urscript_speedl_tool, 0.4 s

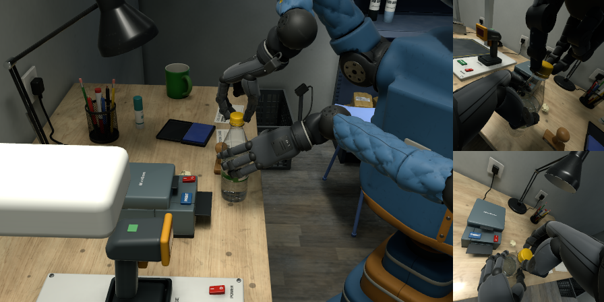R 34 453 863, -1 100 -1, -87 0 50, 22, tips 14 27 123, 25 66 125, 6 64 124, -14 43 56. L 38 552 869, -61 58 55, 67 0 74, 53, tips 17 -17 123, 27 -87 127, 6 -87 125, -16 -84 121. Camera 673, 1 53 85, 100 -2 0

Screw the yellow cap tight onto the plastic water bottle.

speedl(in_tool([-0.001, -0.001, -0.001, 0.00, 0.00, 0.87]), a=5) # right
rq_move(239) # right
set_thumb([0.006, 0.000, 0.000]) # right
set_index([0.000, 0.000, 0.000]) # right
set_middle([0.000, 0.000, 0.000]) # right
set_ring([0.000, 0.000, 0.000]) # right
speedl(in_tool([0.000, 0.000, 0.000, 0.00, 0.00, 0.00]), a=5) # left
rq_move(154) # left
set_thumb([0.000, 0.000, 0.000]) # left
set_index([0.000, 0.000, 0.000]) # left
set_middle([0.000, 0.000, 0.000]) # left
set_ring([0.000, 0.002, 0.000]) # left
